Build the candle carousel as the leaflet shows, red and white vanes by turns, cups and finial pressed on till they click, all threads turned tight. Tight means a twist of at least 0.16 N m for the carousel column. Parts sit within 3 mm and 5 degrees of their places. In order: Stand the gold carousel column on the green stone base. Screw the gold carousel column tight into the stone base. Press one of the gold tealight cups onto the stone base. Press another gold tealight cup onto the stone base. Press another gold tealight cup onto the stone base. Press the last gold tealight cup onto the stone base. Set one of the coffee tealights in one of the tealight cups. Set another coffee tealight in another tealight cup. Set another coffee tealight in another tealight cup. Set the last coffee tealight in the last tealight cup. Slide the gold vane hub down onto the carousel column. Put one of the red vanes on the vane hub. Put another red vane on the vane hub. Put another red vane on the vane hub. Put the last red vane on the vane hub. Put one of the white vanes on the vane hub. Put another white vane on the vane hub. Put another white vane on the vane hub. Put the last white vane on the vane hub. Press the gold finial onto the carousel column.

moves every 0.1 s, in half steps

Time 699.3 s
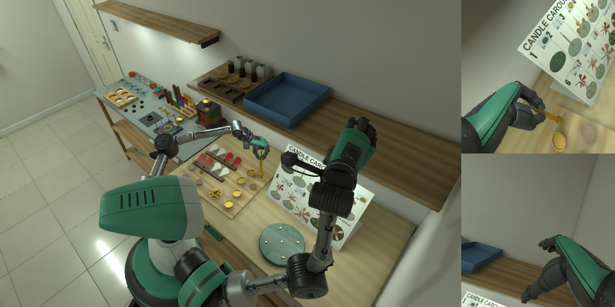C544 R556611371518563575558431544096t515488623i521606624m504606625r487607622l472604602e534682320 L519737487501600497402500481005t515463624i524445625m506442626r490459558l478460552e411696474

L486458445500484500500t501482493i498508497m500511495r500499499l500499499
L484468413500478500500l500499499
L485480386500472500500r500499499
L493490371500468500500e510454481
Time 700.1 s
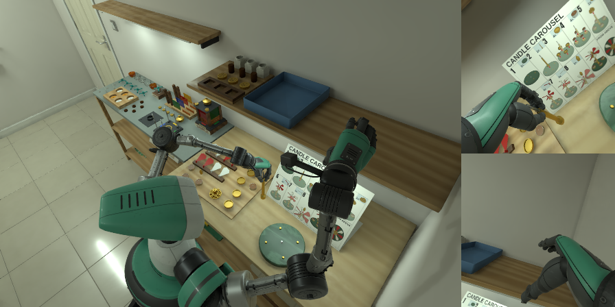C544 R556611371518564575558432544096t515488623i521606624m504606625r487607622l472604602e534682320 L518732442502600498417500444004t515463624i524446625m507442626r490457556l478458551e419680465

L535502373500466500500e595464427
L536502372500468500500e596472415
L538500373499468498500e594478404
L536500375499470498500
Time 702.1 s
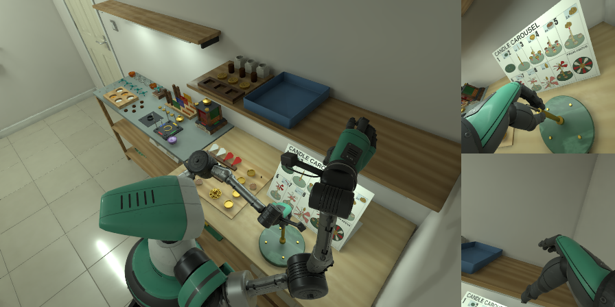C544 R557611371518563575558431544096t515488623i521606624m504606625r487607622l472604602e534682320 L532736390502600499451500413004t515463624i524446625m507442626r490457556l478458551e458684429

L497506505
hold
hold
Li498507498m498512494
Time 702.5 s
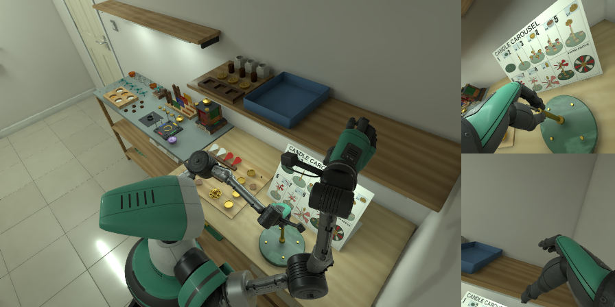C544 R557611371518564575558431544096t515488623i521606624m504606625r487607622l472604602e534682320 L532737391502600500451501413004t515463624i524446625m507442626r490457556l478458551e458684429

hold
hold
hold
hold
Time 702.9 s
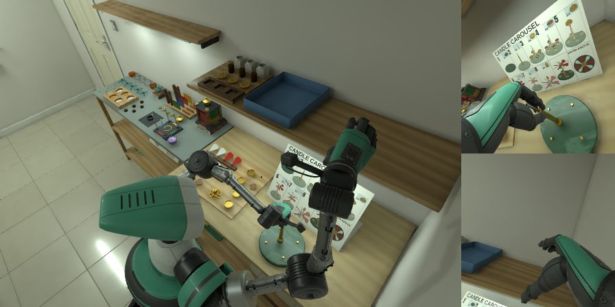C544 R557611371518563575558431544096t515488623i521606624m504606625r487607622l472604602e534682320 L532737391502600500451501413004t515463624i523446626m505443625r490457556l478458551e458684429

hold
L498500501500500497500
L498502501498500494500
L498504501498500494500
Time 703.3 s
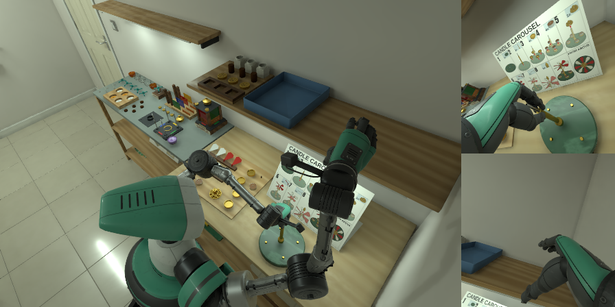C544 R557611371518563575558431544096t515488623i521606624m504606625r487607622l472604602e534682320 L532738391504600499451501413004t516463624i523446626m505443625r490457556l478458551e458684430

L497506500
L499510498
L499512498t500483494i499507497
L500496500
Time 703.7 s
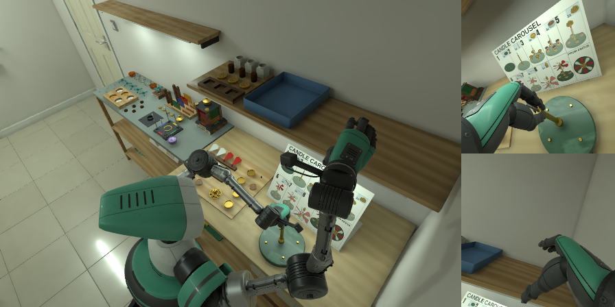C544 R556611371518563575558431544096t515488623i521606624m504606625r487607622l472604602e534682320 L532739391506600499451502413003t516463624i523447625m505443625r490457556l478458551e458684431

L500496500
hold
hold
hold
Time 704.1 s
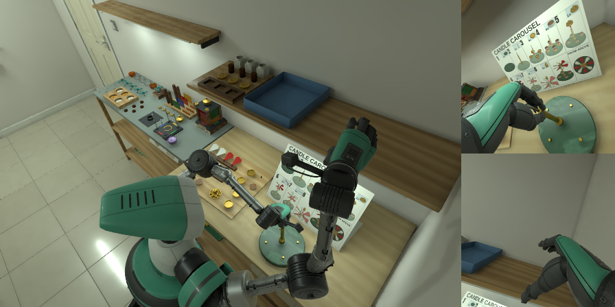C544 R557611371518564575558432544096t515488623i521606624m504606625r487607622l472604602e534682320 L532738391505600499451501413003t516463624i524447625m505443625r490457556l478458551e458684431

hold
L499492498
L499488498
hold
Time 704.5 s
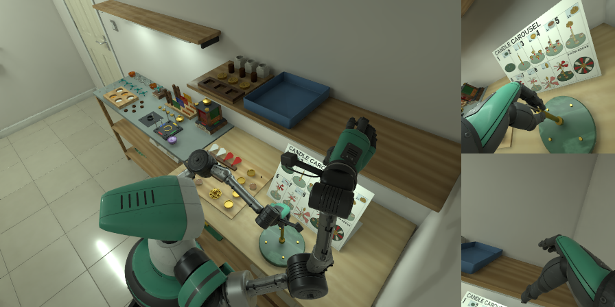C544 R557611371518563575558431544096t515488623i521606624m504606625r487607622l472604602e534682320 L532737391505600499451502413003t516463624i524447625m505443625r490457556l478458551e457684431

hold
Lt499483493m501511494
hold
hold
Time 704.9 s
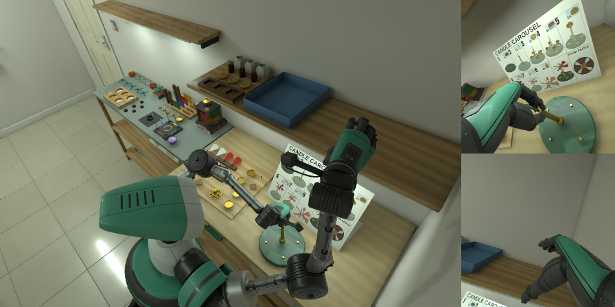C544 R556611371518563575558431544096t515488623i521606624m504606625r487607622l472604602e534682320 L532737391505600499451502413003t515463624i524447625m506442625r490457556l478458551e457684431

hold
hold
hold
L500498500501500502500
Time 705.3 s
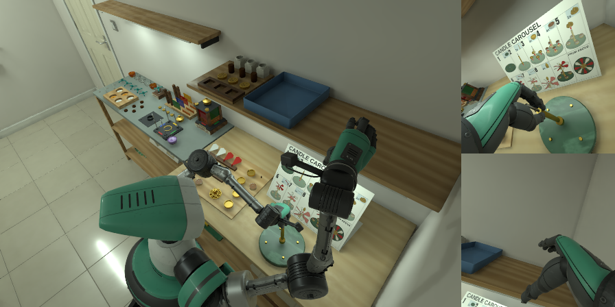C544 R557611371518563575558431544096t515488623i521606624m504606625r487607622l472604602e534682320 L532737391505600499451502413003t515463624i524448625m507442625r490457556l478458551e457684431

L502500499503500503500
L502504496504500502500
L500508497
L500510500
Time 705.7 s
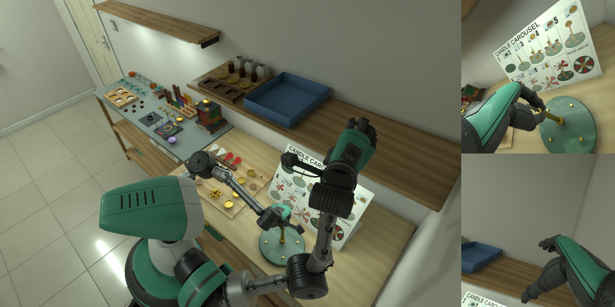C544 R557611371518563575558431544096t515488623i521606624m504606625r487607622l472604602e534682320 L532738390504600501451503413003t515463624i524448625m507442625r490457556l478458551e458684429

L498510501
L500508500
L500504500
L499500498
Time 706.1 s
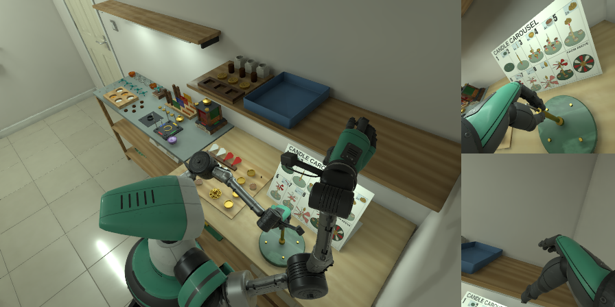C544 R557611371518564575558431544096t515488623i521606624m504606625r487607622l472604602e534682320 L532740390504600501451503413003t515463624i524448625m507442625r490457556l478458551e459685430

hold
hold
hold
L500498500500504500500
L500498500500530500500t500484494i498505498e491514535
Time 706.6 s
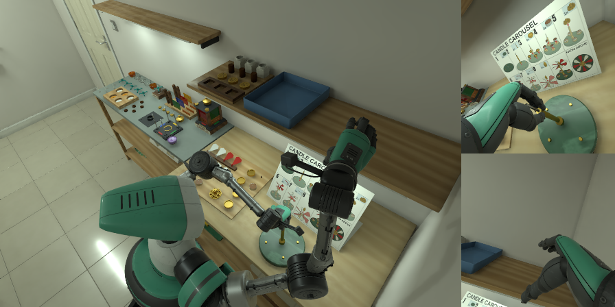C544 R557611371518563575558431544096t515488623i521606624m504606625r487607622l472604602e534682320 L532740390504600501448503415003t515463624i524448625m507442625r490457556l478458551e458685430

L498498501498560501500
L500498506498582501500
L500498506500596500500
L500498506500602500500
